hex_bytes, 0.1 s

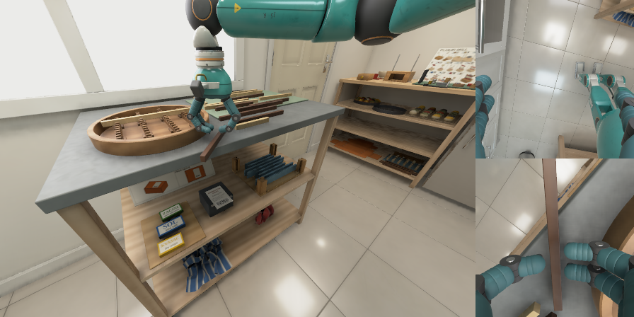R -57 165 386, 0 100 0, -98 0 20, 17, tips 0 -18 130, 12 17 131, -12 16 131. L -433 -117 -230, 1 100 0, 69 -1 72, 126, tips 0 75 145, 12 -74 147, -12 -74 147. Base. Head -46 33. Camera 195, 0 54 84, 100 0 0

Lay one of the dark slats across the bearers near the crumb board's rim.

7F97FF843800800800DCE800800800800800800800800800800800800800800800000800800800800800800800800800800800800800800
